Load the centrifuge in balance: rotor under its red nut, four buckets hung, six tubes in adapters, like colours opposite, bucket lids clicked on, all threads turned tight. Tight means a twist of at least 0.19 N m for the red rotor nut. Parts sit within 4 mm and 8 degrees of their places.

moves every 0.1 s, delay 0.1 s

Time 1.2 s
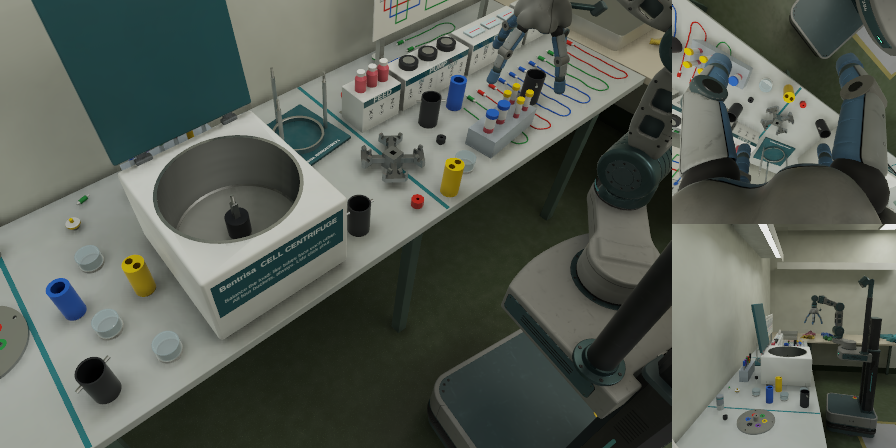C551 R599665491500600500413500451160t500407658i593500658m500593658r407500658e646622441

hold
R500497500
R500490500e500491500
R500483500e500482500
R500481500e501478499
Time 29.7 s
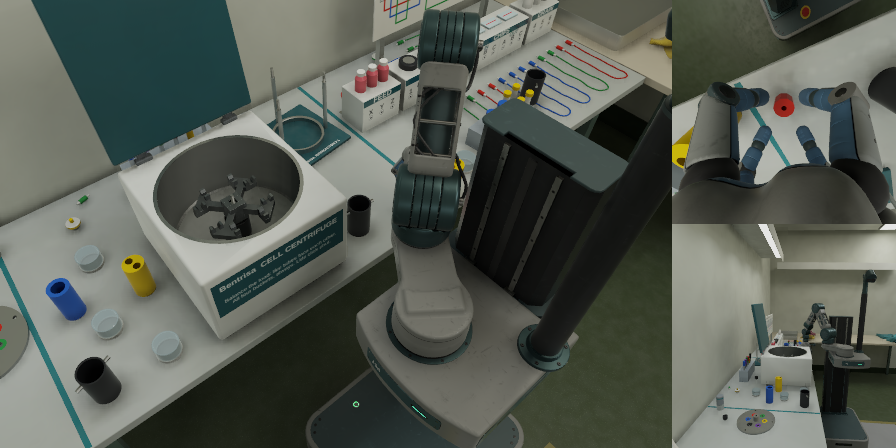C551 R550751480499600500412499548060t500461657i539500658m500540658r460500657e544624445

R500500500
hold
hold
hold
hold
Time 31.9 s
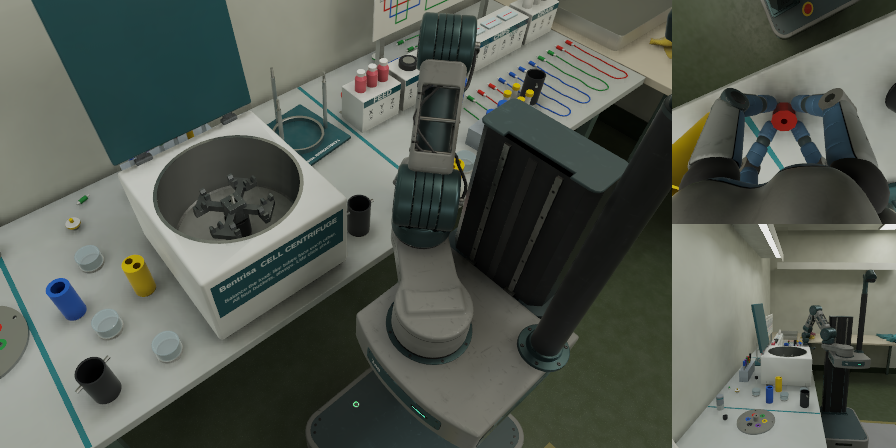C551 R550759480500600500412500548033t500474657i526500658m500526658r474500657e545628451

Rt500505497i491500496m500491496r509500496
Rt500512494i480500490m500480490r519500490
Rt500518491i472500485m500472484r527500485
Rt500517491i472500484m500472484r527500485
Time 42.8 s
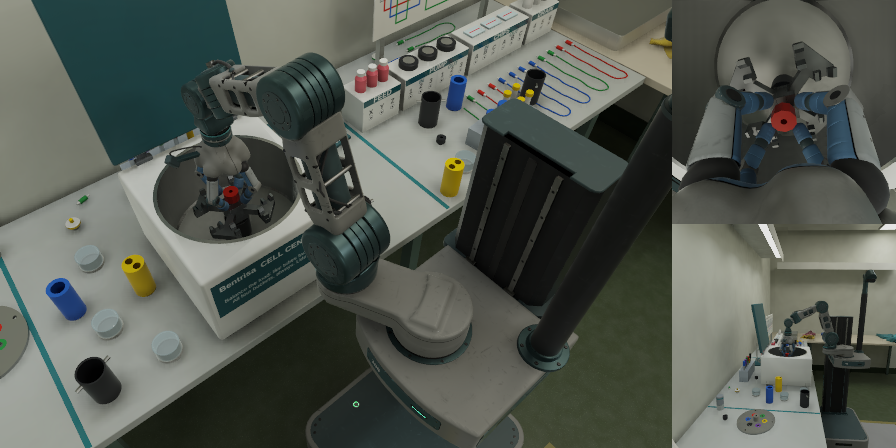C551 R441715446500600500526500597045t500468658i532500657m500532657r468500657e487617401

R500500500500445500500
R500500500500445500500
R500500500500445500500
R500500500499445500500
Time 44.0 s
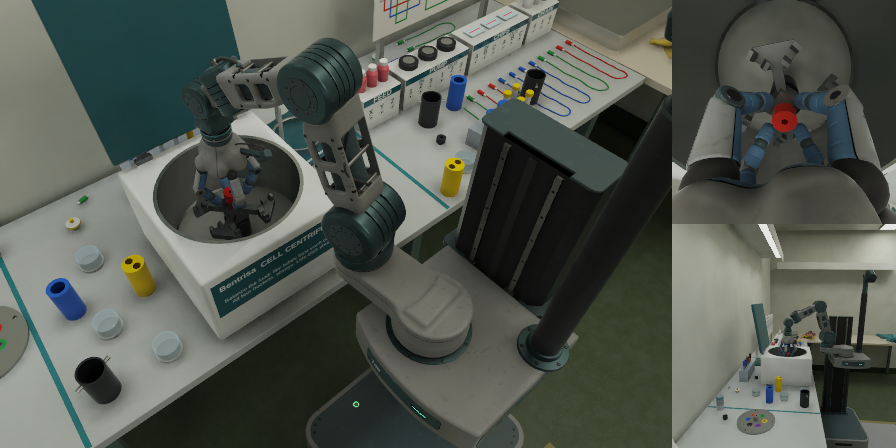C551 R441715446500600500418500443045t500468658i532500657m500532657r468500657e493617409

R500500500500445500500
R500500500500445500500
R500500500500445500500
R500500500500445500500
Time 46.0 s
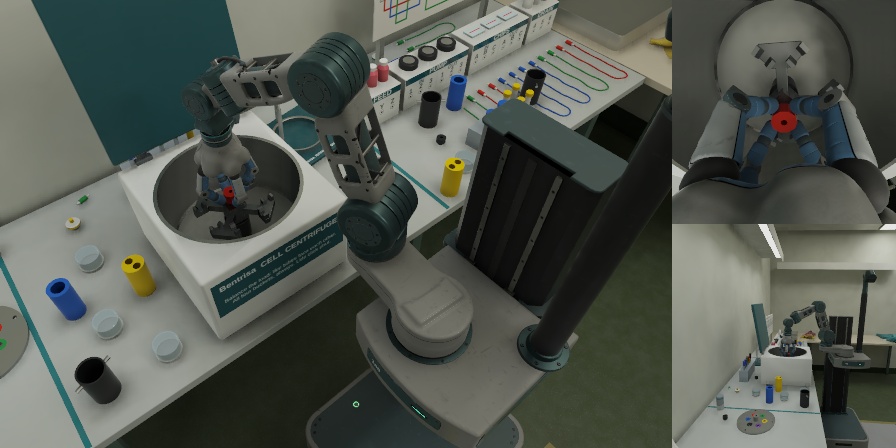C551 R440715446500600500549500413028t500477657i523500656m500524657r476500656e496617414

R500500500500555500500t500511495i485500493m500484492r516500493
R500499500500555500500t500512494i483500492m500482491r517500492
R500499500500555500500t500512494i482500492m500481491r519500491
R500499500500555500500t500513494i482500491
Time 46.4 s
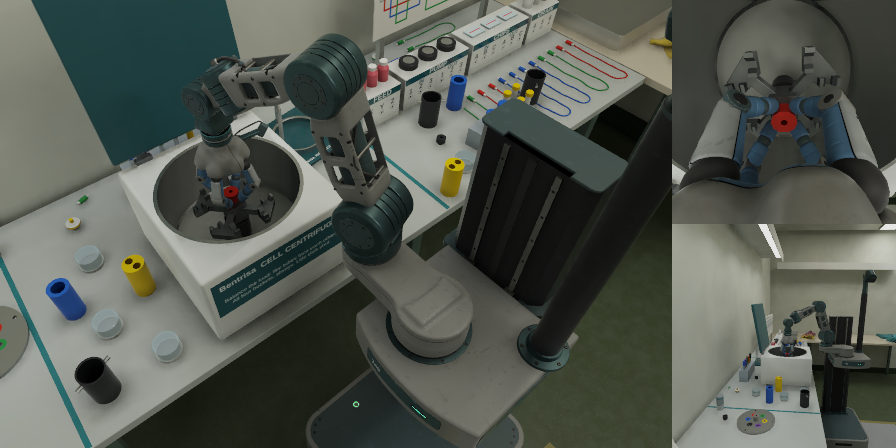C551 R441715446500600500471500404027t500477656i523500656m500524656r477500656e495617412

R500499500500555500500m500480490
R500499500501555500500i481500491
R500499500501555500500
R500499500500555500500
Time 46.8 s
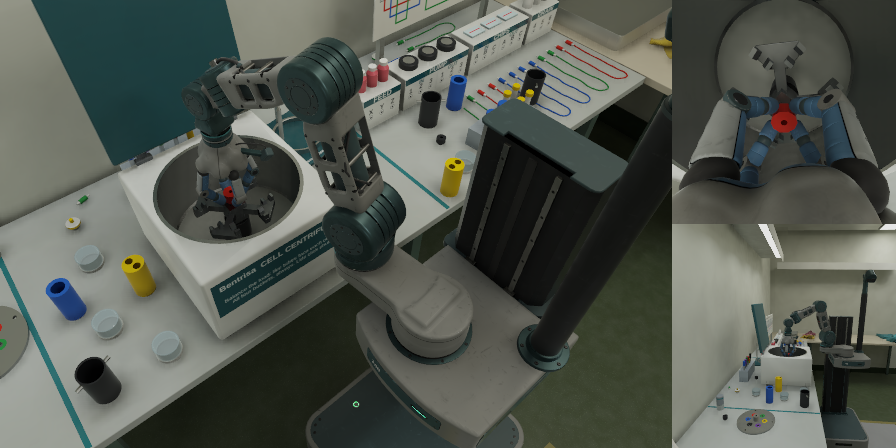C551 R441715446500600500411500455027t500477656i523500656m500524656r477500656e493617409

R500499500500555500500
R500499500500556500500
R500499500500556500500
R500499500500555500500
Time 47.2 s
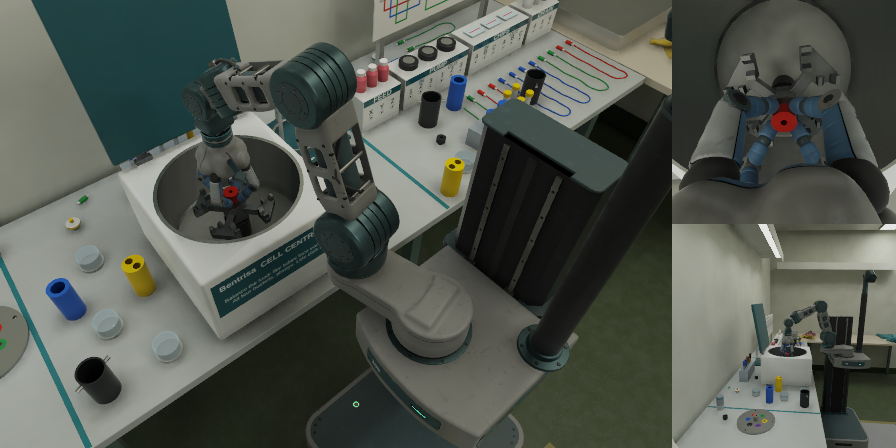C551 R440715446500600500406500534027t500477656i523500656m500523656r477500656e491617406

R500499500500555500500
R500499500500555500500e497500496
R500499500500555500500
R500499501500555500500
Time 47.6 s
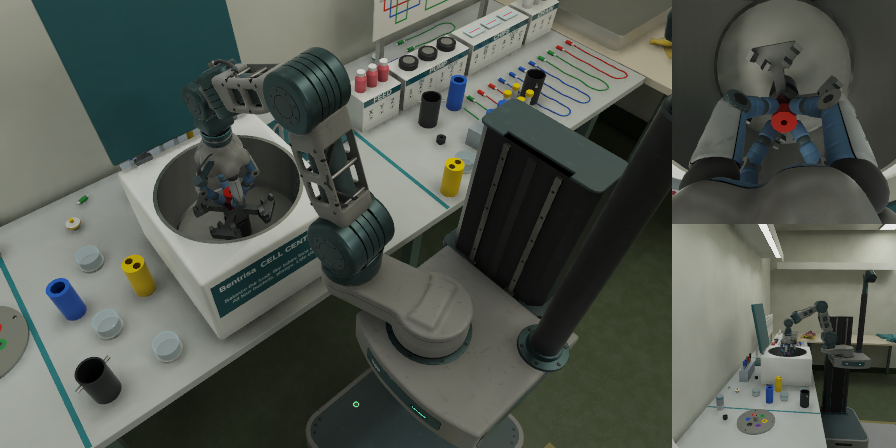C551 R440715446500600500460500591027t500477656i523500656m500523656r477500656e489617403

R501499500500555500500
R501499500500555500500t500512494i482500491m500481491r518500491
R501499500500555500500
R501499500500555500500
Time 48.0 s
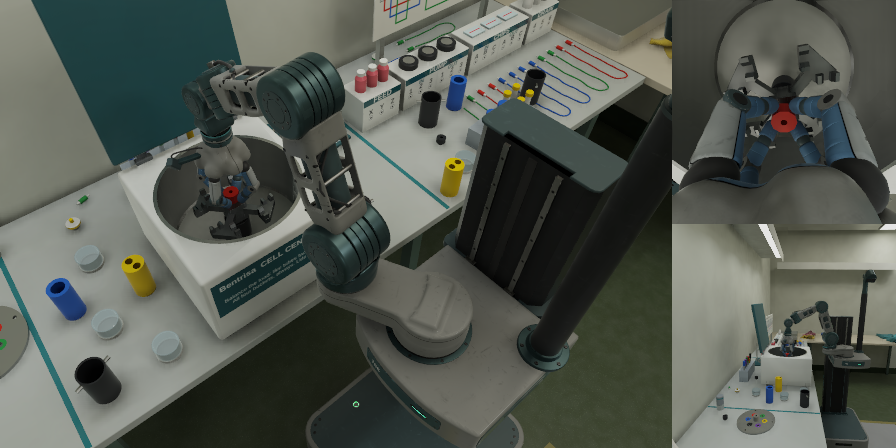C551 R440715446500600500538500592027t500477656i523500656m500523656r477500656e487617401

R501499500500555500500
R501499500500555499500
R501498500500556499500t500513494i481500490m500480490r519500490
R501498500500556500500
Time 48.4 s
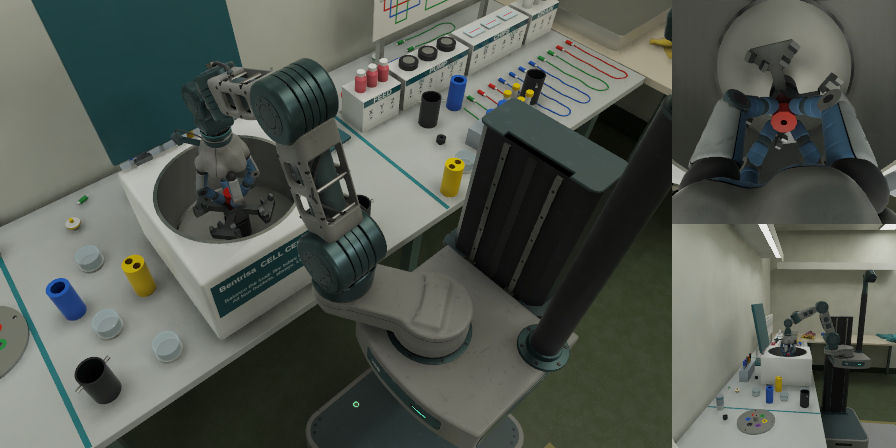C551 R440715446500600500593500536027t500477656i523500656m500523656r477500656e484618399

R501498500501551500500t500510496i486500493m500485493r515500493
R501498500501532500500t500503499i495500498m500495498r505500498
R501499500500513500500t500499500i501500500m500501500r499500500
Rt500497500i503500500m500503500r497500500
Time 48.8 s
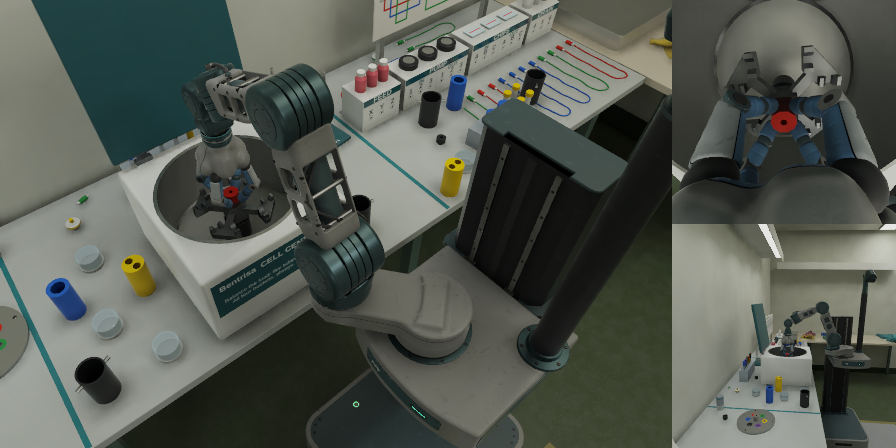C551 R440715446500600500597500478029t500476657i523500656m500524657r476500657e483618397

R500499500500496500500t500495500i505500500m500505500r495500500
R500499499500477500500t500494500i507500500m500506500r494500500e504498504
R500500499500457500500t500495500i505500501
R501500500500447500500i504500501m500503501r497500501
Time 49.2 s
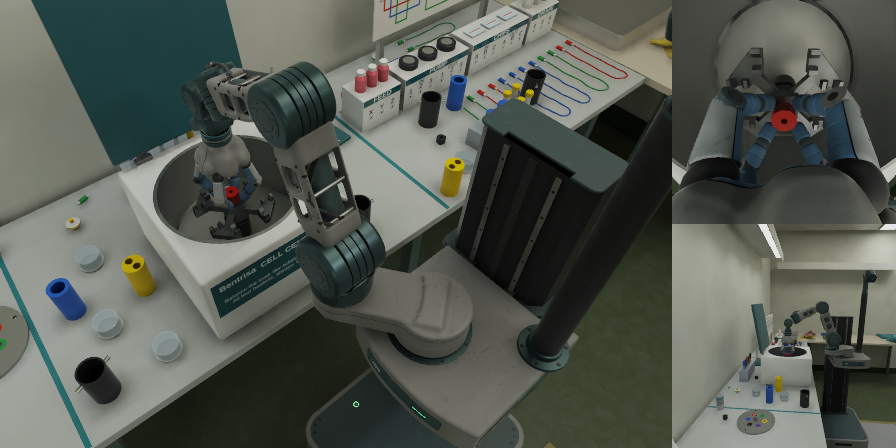C551 R441715446500600500600500498040t500470657i529500656m500529657r470500657e483618397

R500500500500445500500
R500500500500445500500
R500500500500445500500m500501500
R499500500500444500500
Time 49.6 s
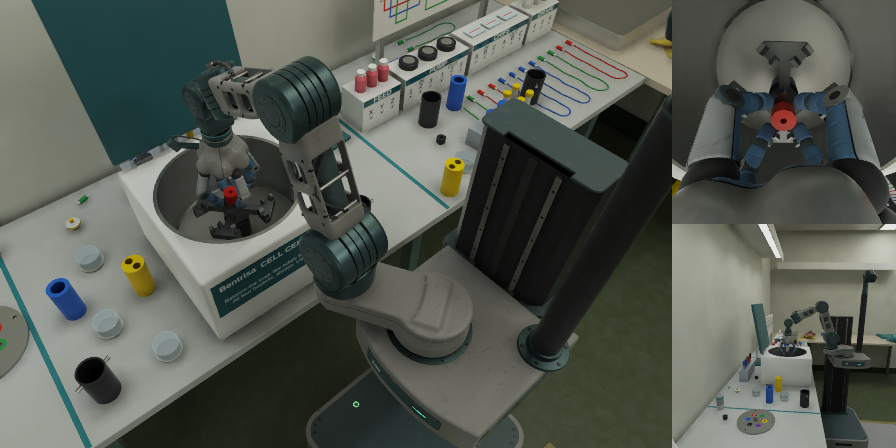C551 R441715446500600500570500571044t500468657i532500657m500531658r468500658e485617399

R500500500500444500500
R500500500499445500500
R500500500499445500500e506499509
R500500500500445500500
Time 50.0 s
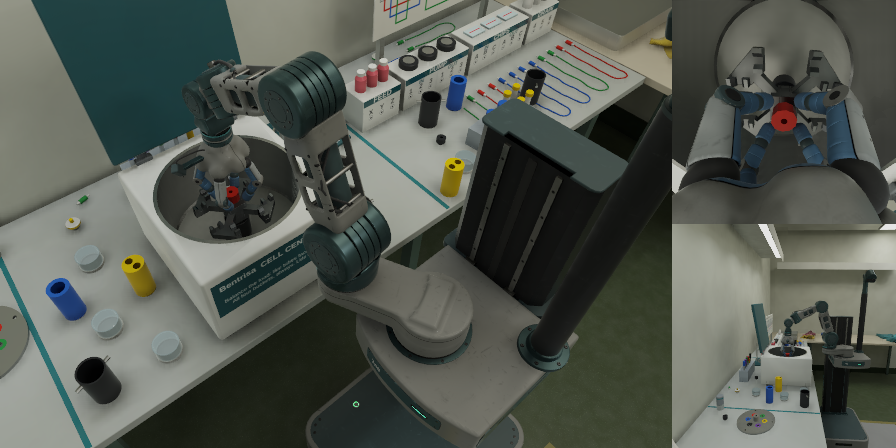C551 R440715446500600500496500600045t500468657i532500657m500532657r468500658e487617401

R500500500500445500500
R500499499500445500500
R500499500500445500500
R501500500500445500500
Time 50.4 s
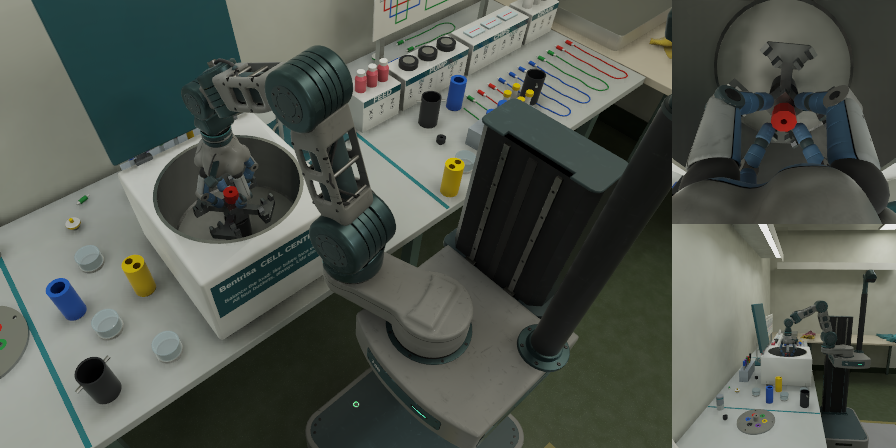C551 R440715446500600500425500566045t500468657i532500657m500532657r468500658e489617404

R500500500500445500500
R500500500500445500500
R500500500500445500500e506500509
R500500500500445500500
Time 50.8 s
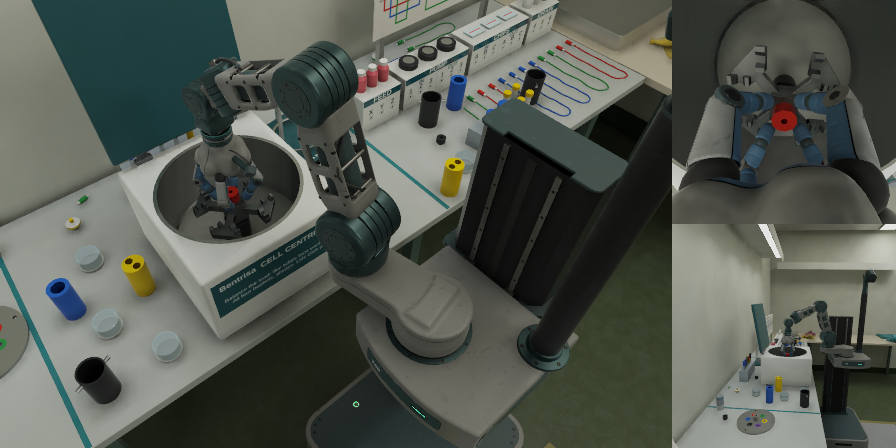C551 R440715446500600500400500491045t500468657i532500657m500532657r468500658e491616407

R500500500500445500500
R500500500500445500500
R500500500500445500500
R500500500500445500500
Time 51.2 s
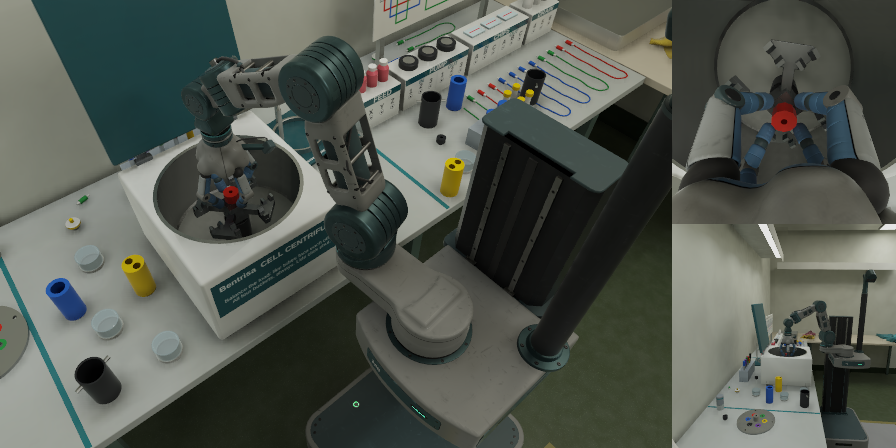C551 R441715446500600500446500416045t500468657i532500657m500532657r468500658e494617411

R500500499500445500500
R500499500500445500500
R500499500500445500500
R500500500500445500500
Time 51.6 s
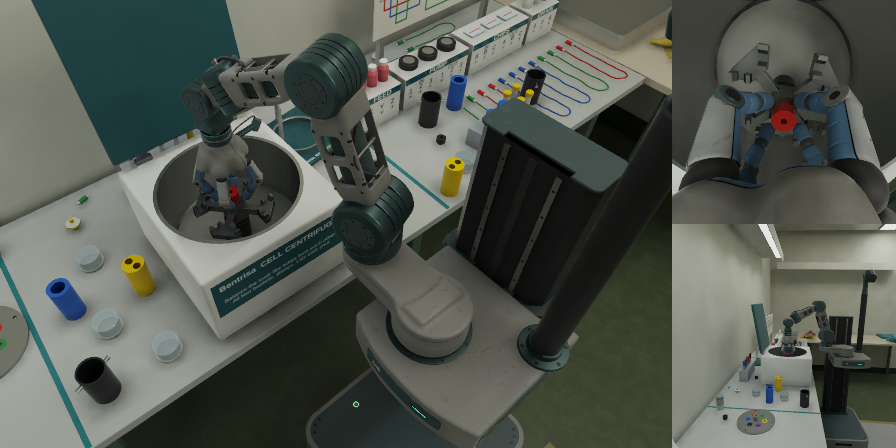C551 R441715446500600500514500401045t500468657i532500657m500532657r468500658e495617412

R500500500500449500500
R500500500500468501500
R500500500500488501500
hold
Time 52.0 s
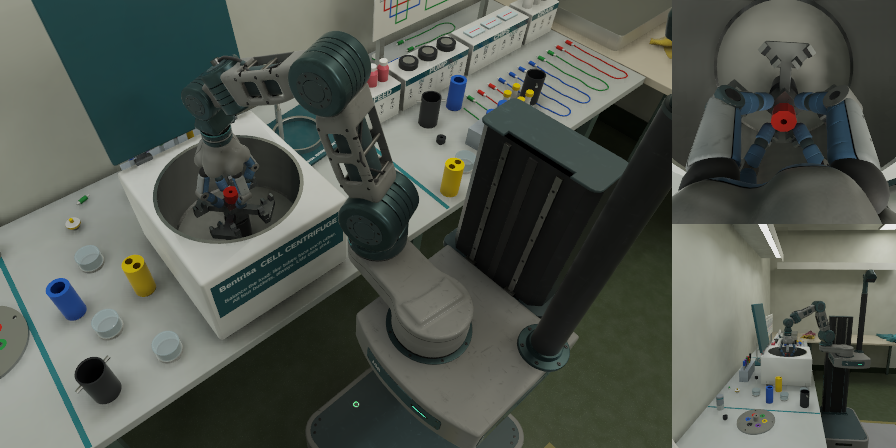C551 R441715446500600500567500426045t500468657i532500657m500532657r468500658e497617414

hold
Rt500504500i496500500m500495500r505500500
hold
R500500500500501500500i496500500m500495500r505500500
Rt500504501i496500500m500495500r505500500
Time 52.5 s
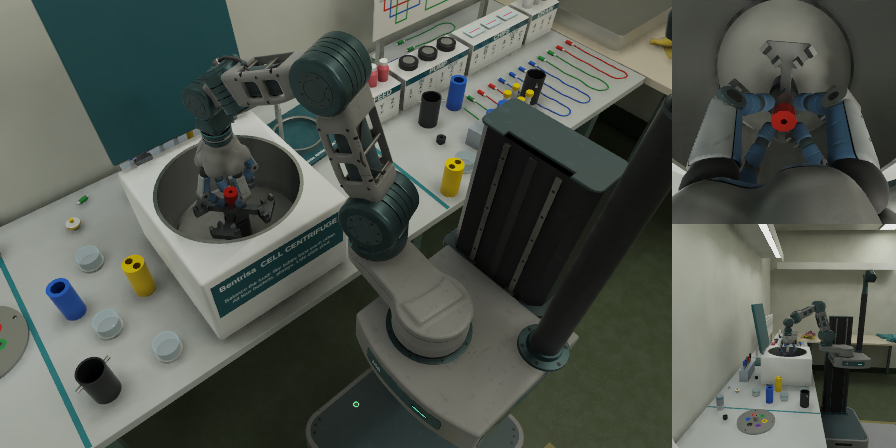C551 R440715446500600500567500426037t500472657i529500657m500528657r472500658e497617414

Ri496500500m500496500
R500500500500504500500t500499500i499500500m500499500r501500500
R500500500500523500500t500504497i492500497m500492496r509500496
R500500500500543500500t500506497i490500496m500489495r512500495e498500498
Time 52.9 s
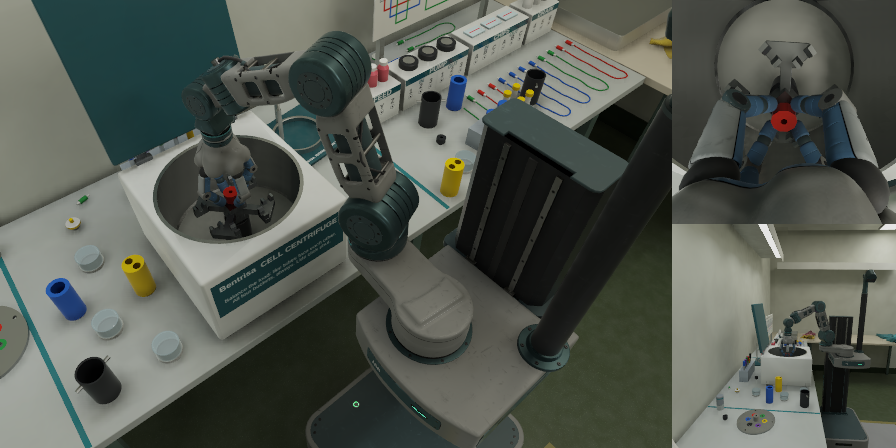C551 R440715446500600500565500424032t500474658i526500657m500525658r475500658e497617414

R500500500500553500500i490500496m500489495r512500495
R500500500500555500500t500510496i485500493m500483492r517500492
R500500500500555500500t500513494i480500490m500477489r523500488
R500499500500555500500t500515493i478500488m500476487r525500486
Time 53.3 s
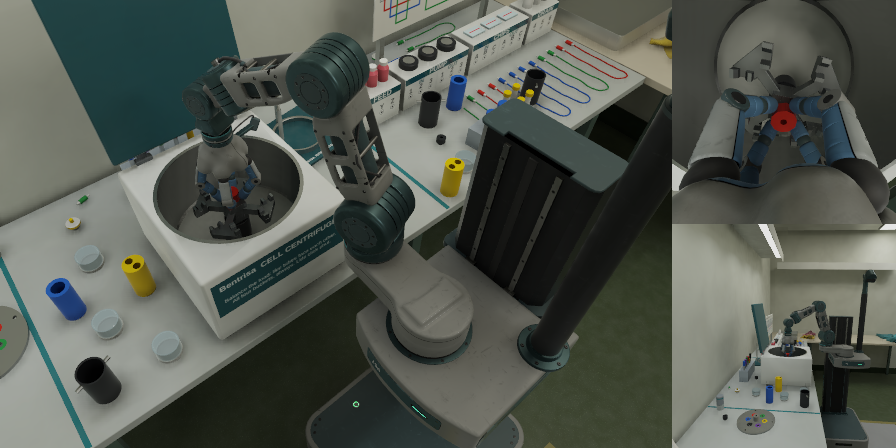C551 R441715446500600500500500400029t500476656i523500656m500524657r476500657e496617412

R500499501500555499500t500516492i476500487m500474486r527500485
R500499501500555499500r526500485
R500499500500555500500t500515493i477500487
R500499500500555500500r526500486
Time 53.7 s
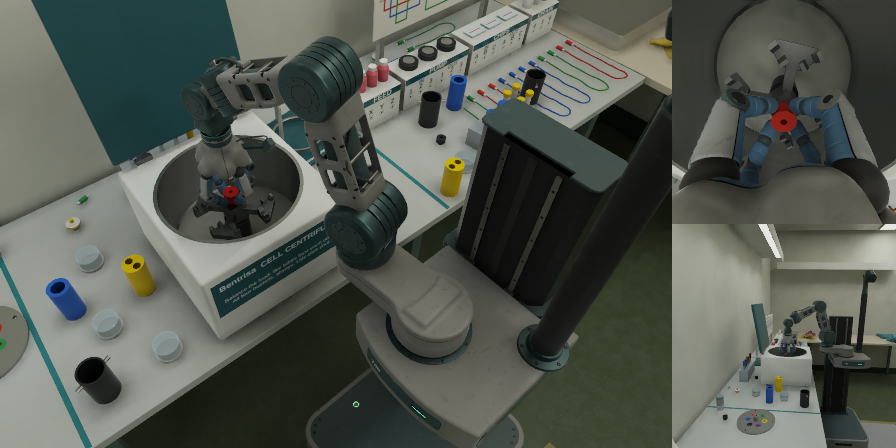C551 R440715446500600500428500431028t500476656i522500656m500523656r477500657e493617410

R500499500500555500500e497500496
R500499500500555500500
R501499500500555500500
R501499500500556500500
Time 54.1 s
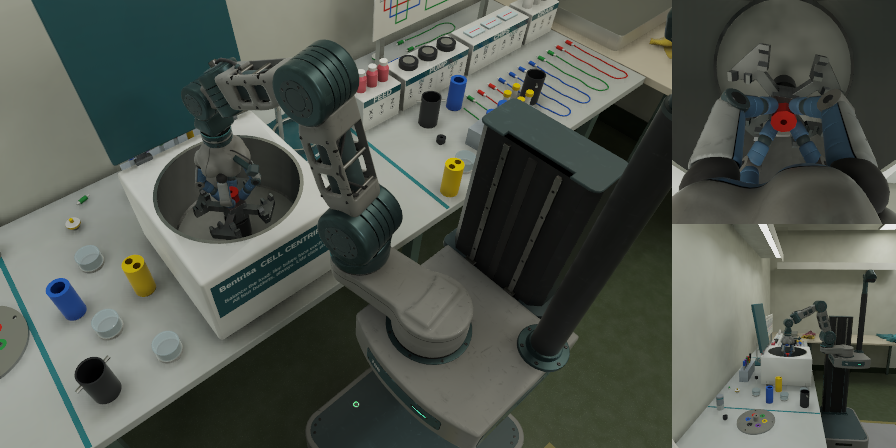C551 R440715446500600500400500504028t500476656i522500656m500523656r477500657e492617407

R501499500500555500500
R501499500500555500500
R501499500500555500500
R501499500500555500500
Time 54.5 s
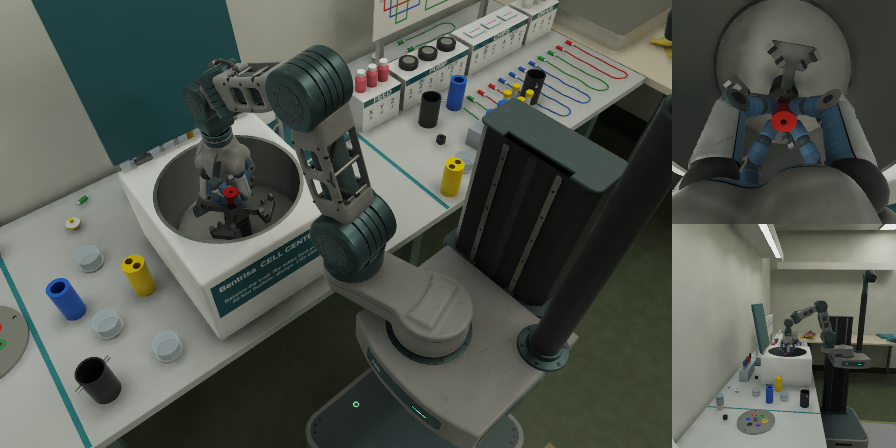C551 R440715446500600500434500575028t500476656i522500656m500523656r477500657e489617404

R501499500500555500500
R500499500500555500500
R500499500500555500500
R500498500500555500500
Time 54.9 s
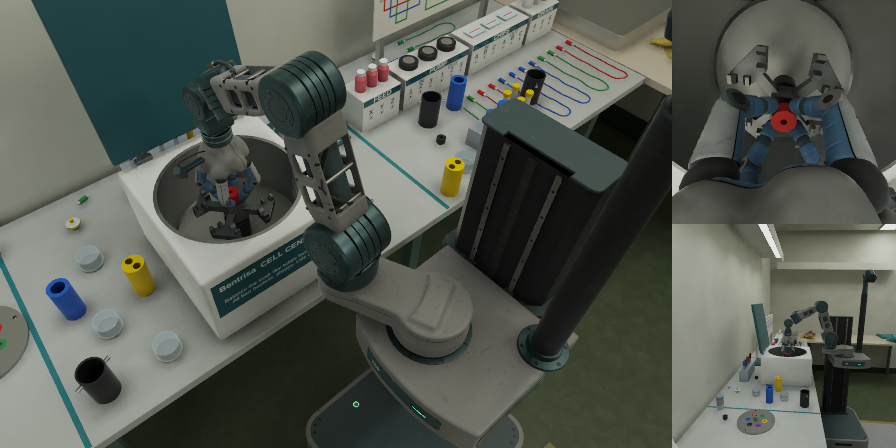C551 R440715446500600500509500600028t500476656i522500656m500523656r477500657e487617401

R500498500500555500500e498500497
R500499500500555500500
R500499500500555500500
R500498500501555500500
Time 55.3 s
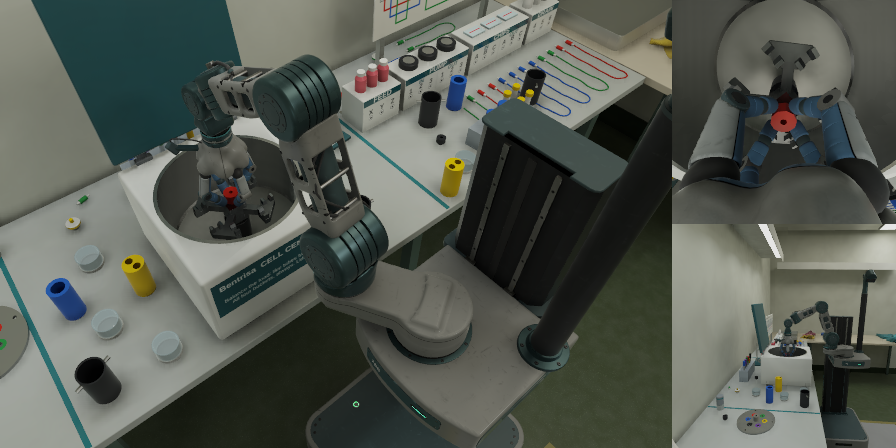C551 R440715446500600500578500562028t500476656i522500656m500523656r477500657e485617400

R500498500501555500500
R500498500500551500500t500511495i482500491m500481490r520500490
R500498500500533500500t500504498i494500497m500493497r507500497
Rt500499500i501500500m500501500r499500500
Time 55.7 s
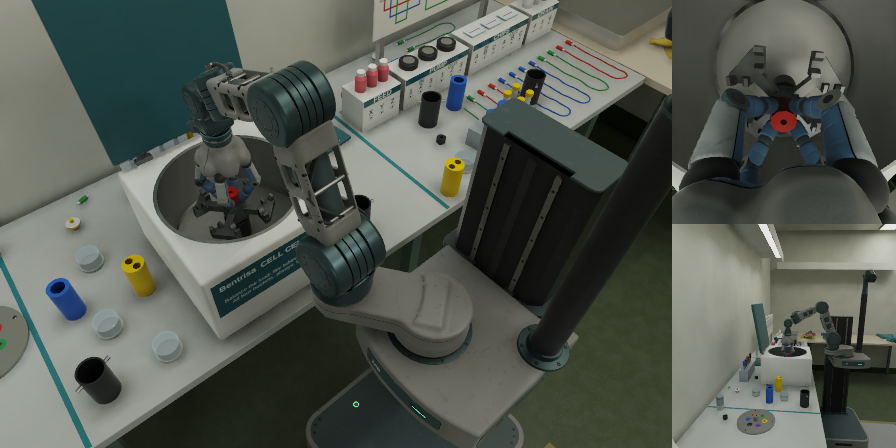C551 R440715446500600500599500488028t500476656i522500656m500523656r477500657e483618398

R500499500501502500500t500497500i503500500m500503500r497500500
R500499500500496500500t500495500i505500500m500504500r496500500
R500499499500478500500i504500500
R501500500500457500500t500498500i503500500m500503500r496500500
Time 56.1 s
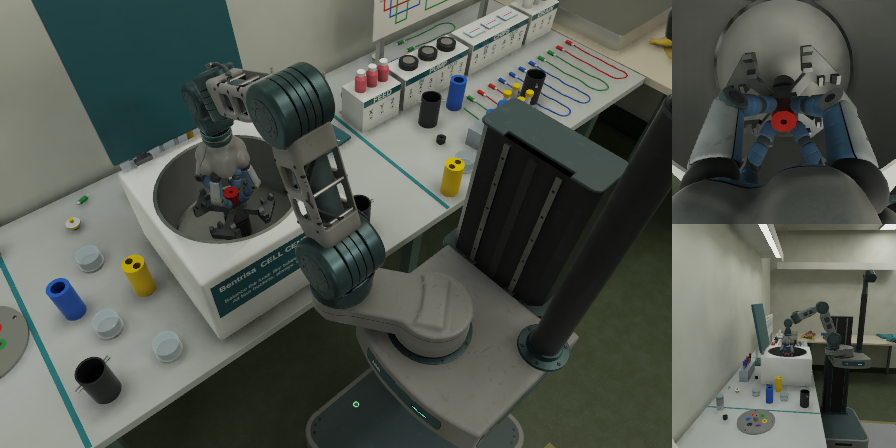C551 R440715446500600500598500483036t500472656i526500656m500527657r473500657e483618397

R501500500500447500500t500499501i503500501m500503500r496500500
R500500500500445500500t500498501i503500501m500503500
R499500500500445500500i503500501r498500500e506498507
R500500500500445500500
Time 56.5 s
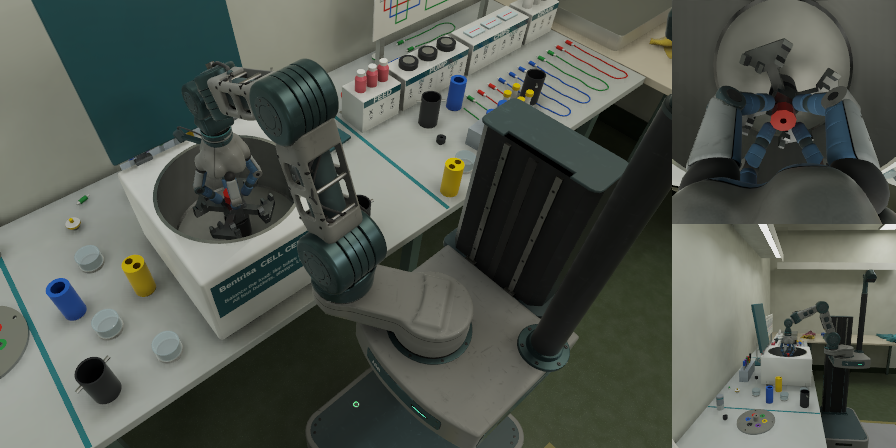C551 R441715446500600500588500547041t500470657i529500657m500530657r469500657e484618398

R501500500499445500500m500501500r499500500
R500500499499445500500t500499500i501500500
R500500499500445500500
R500500500500445500500
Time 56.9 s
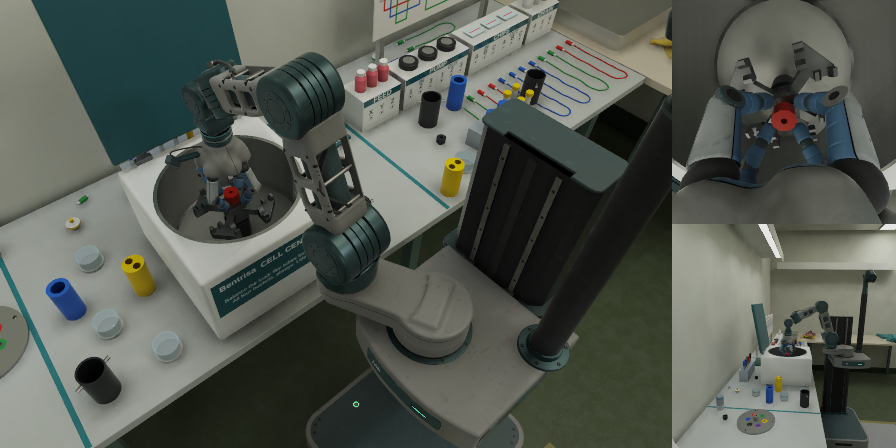C551 R440715446500600500517500599044t500468657i531500657m500531657r468500657e487617402

R500500500500445500500
R500500500500445500500
R500500500500445500500
R500500500500445500500
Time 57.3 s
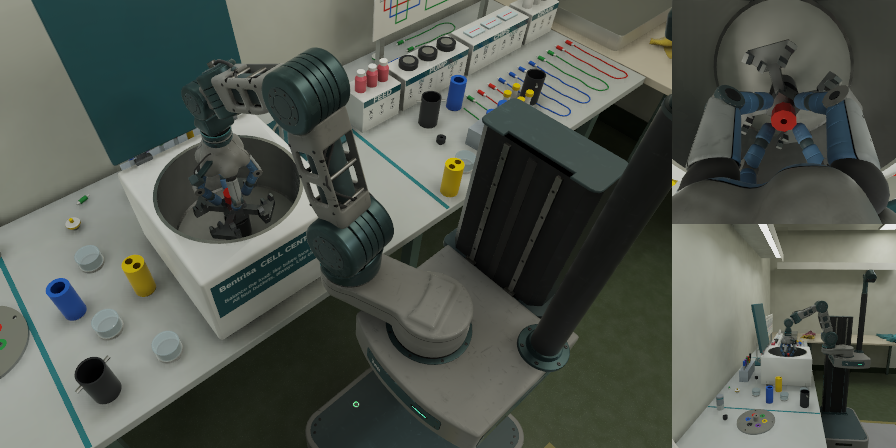C551 R440715446500600500449500586044t500468657i532500657m500532657r468500657e489617403

R500500500500445499500e507500510
R500500500500445499500
R501499501500445500500
R500499500499445500500
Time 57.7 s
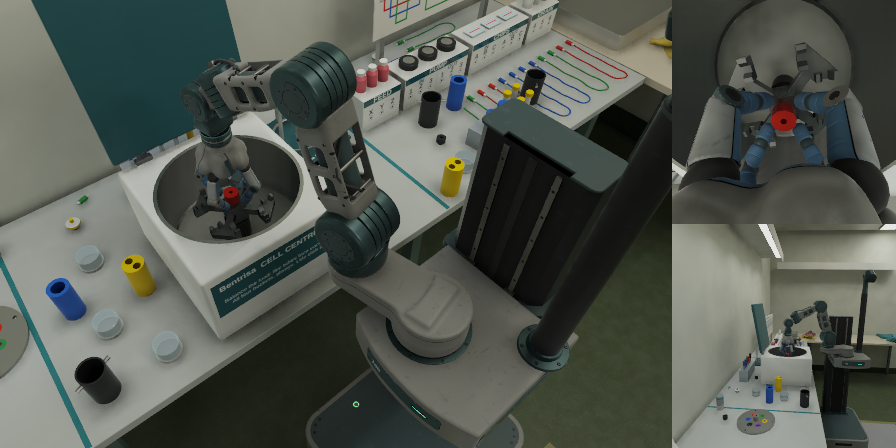C551 R440715446500600500402500522044t500468657i532500657m500532657r468500657e491617407

R500500499500445500500
R500500500500445500500
R500500500500445500500
R500500500500445500500
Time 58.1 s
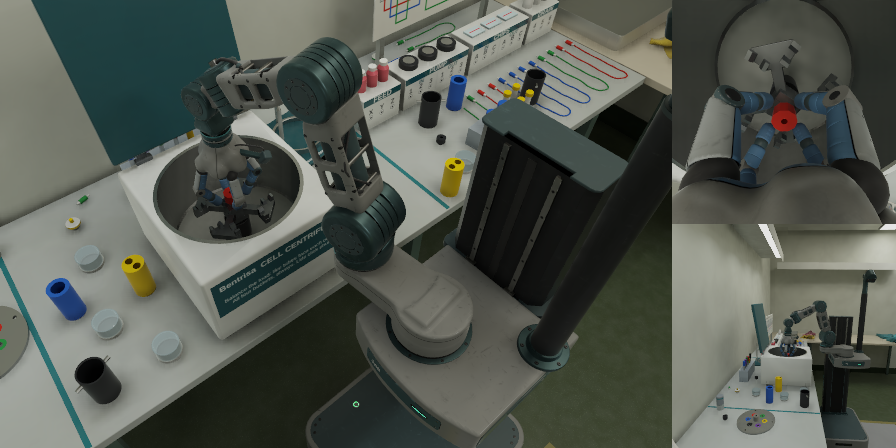C551 R440715446500600500423500436044t500468657i532500657m500532657r468500657e494617410

R500500500500445500500
R500500500500445500500
R500500500500445500500
R500500500500445500500
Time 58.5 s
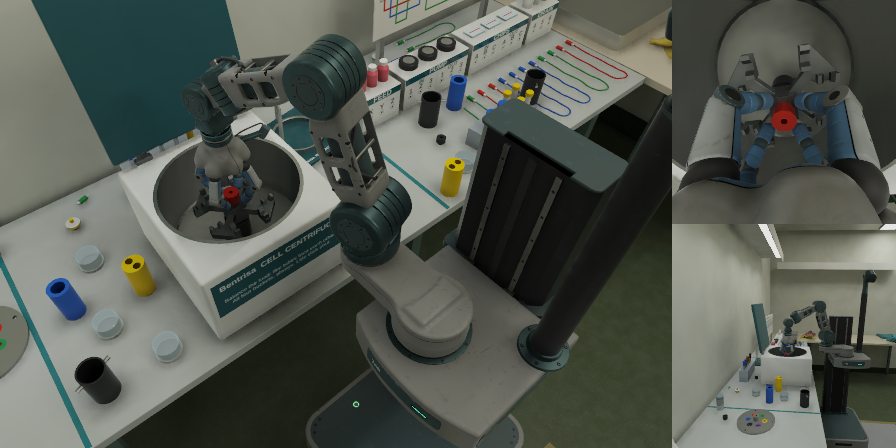C551 R440715446500600500493500400044t500468657i532500657m500532657r468500657e495617412

R500500500500445500500
R500500500500448500500
R500499500500467500500
R500499500500488500500
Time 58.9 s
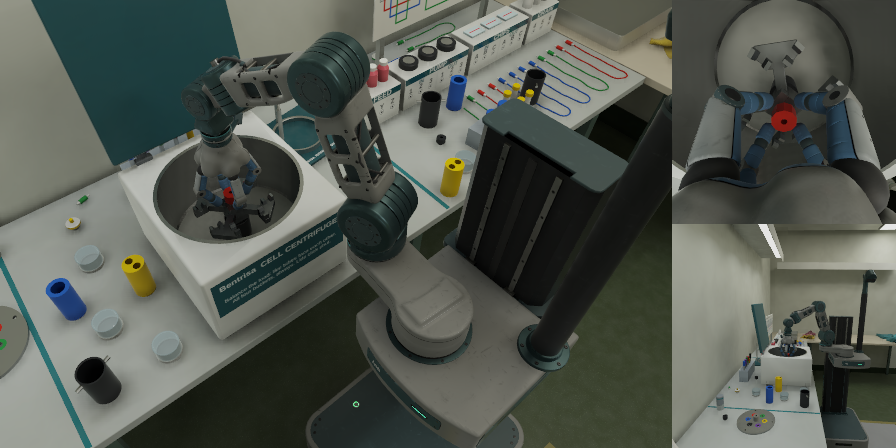C551 R440715446500600500559500419044t500468657i532500657m500532657r468500657e496617414

hold
hold
R500501500t500504500i495500500m500496500r505500500
R500501499
R500501499t500504500
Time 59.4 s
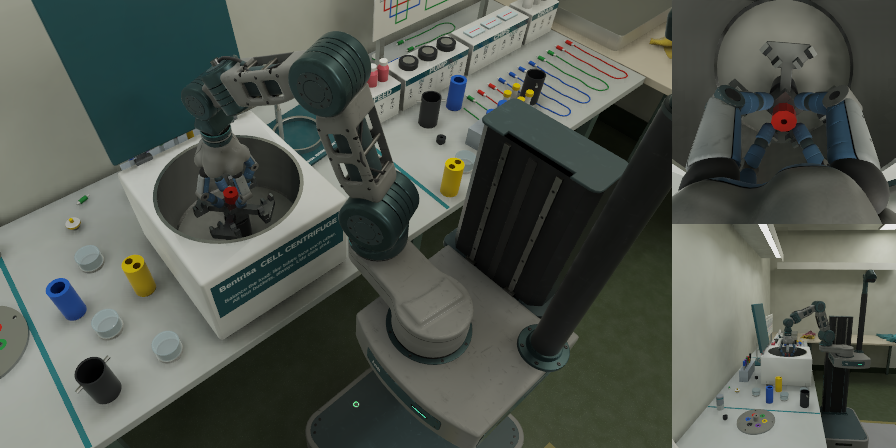C551 R440715446500600500567500426043t500469657i531500657m500531657r469500657e497617414

R500501499500501500500t500504500i495500500m500496500r505500500
Rt500504500r504500500
R500500500500504500500t500504500m500496500
R500500500500523500500t500504498i492500497m500493497r508500497
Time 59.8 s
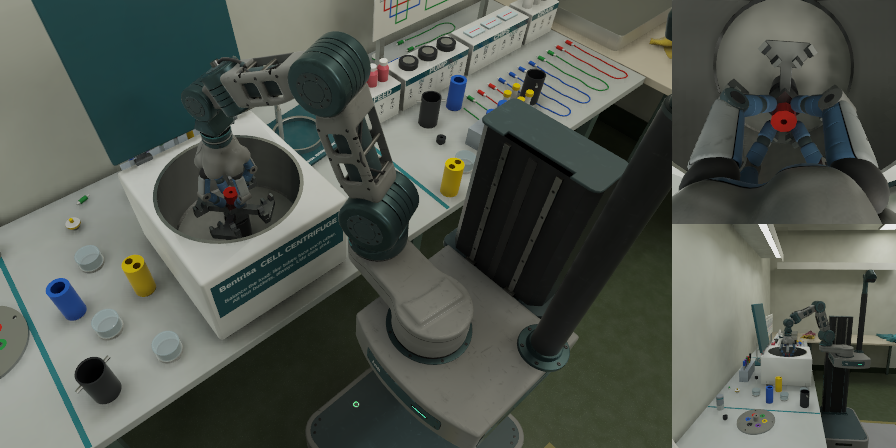C551 R440715446500600500566500425033t500474657i525500657m500526657r475500657e496617414

R500500500500543500500t500509495i484500492m500485493r516500492
R500500500500553500500t500512494i481500490m500482491r519500490
R500499500500555500500i480500490m500482491r519500490e499499497
R501499500500555500500t500515493i476500487m500477488r523500487
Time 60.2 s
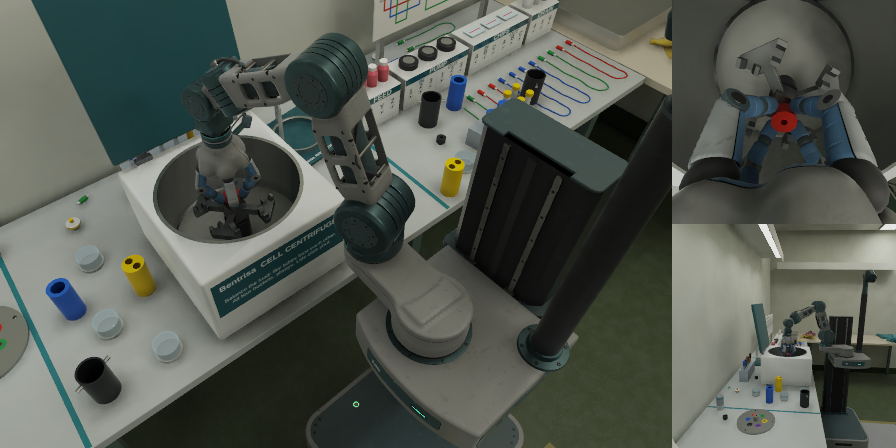C551 R440716446500600500521500402029t500476656i523500657m500524656r477500656e495617413

R501499500500555500500t500516492i473500485m500475486r526500485
R500499500500555500500
R500499500500555500500i474500485
R500499500500555500500
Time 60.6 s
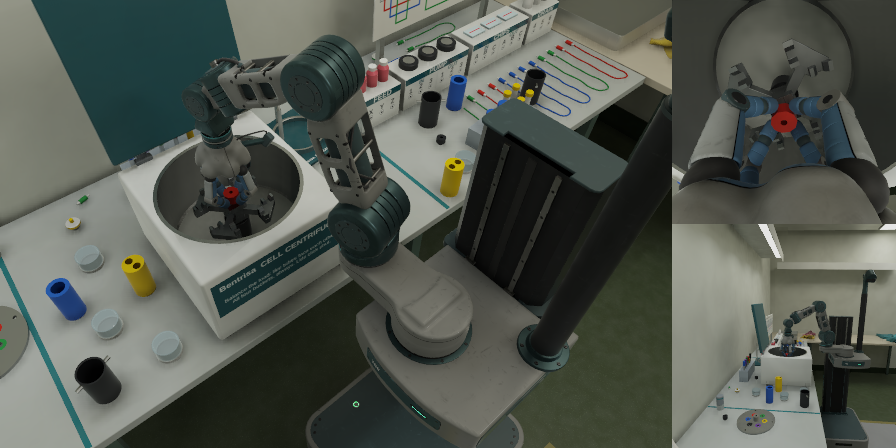C551 R440716446500600500443500418028t500477656i523500656m500523656r477500656e494617411

R500499500500555500500
R500498500500555500500
R500498500500555499500
R500498500500555499500
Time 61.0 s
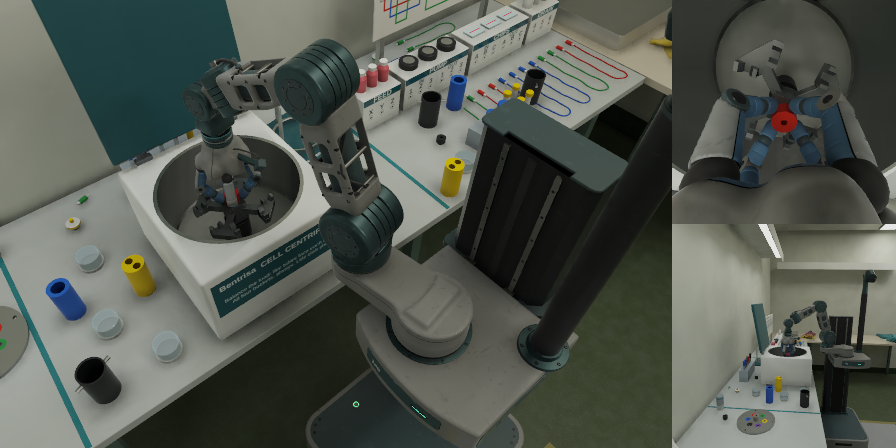C551 R440716446500600500401500484028t500477656i523500656m500523656r477500656e492617408

R500498500501555500500
R501498500501555500500
R500498500500555500500
R500498500500555500500e497500496
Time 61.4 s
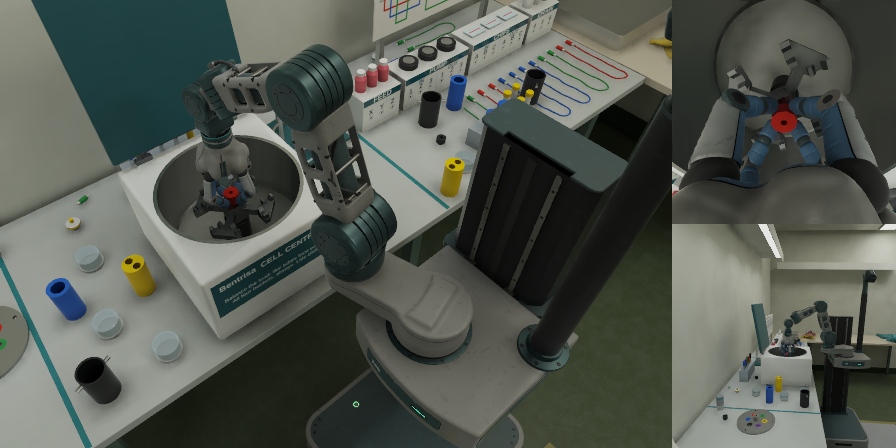C551 R440716446500600500420500560028t500477656i523500656m500523656r477500656e489617405

R500498500500555500500
R500498500500555500500
R500498500500556500500
R500498500500555500500
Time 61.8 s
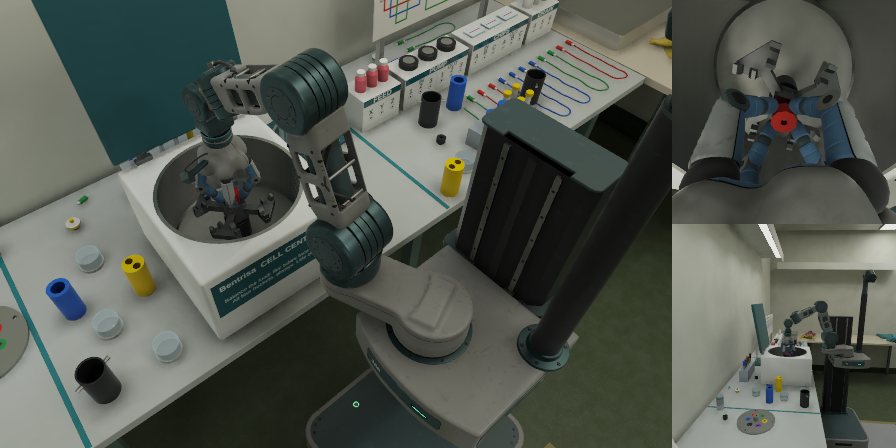C551 R440716446500600500489500599028t500476656i523500656m500523656r477500656e487617403

R500498500500555500500
R500498500501555500500
R500498500501555500500
R500498500500555500500
